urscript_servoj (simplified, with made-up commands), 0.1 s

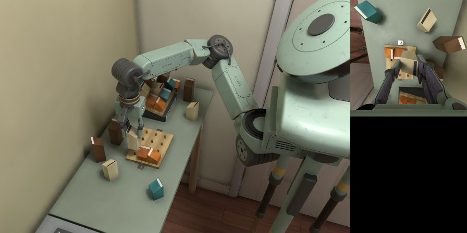R joints 58 114 -72 111 -61 97 -33, 640 29 141, 0 0 -100, 100 2 0, 36. Torso joints 551. Base. Camera 309 713 932, 19 -70 -69, -96 -28 2
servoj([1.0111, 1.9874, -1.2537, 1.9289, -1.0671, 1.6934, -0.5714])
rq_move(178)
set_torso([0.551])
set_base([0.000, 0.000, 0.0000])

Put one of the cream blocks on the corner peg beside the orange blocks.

servoj([1.0021, 1.9728, -1.2513, 1.9164, -1.0809, 1.7079, -0.5209])
rq_move(254)
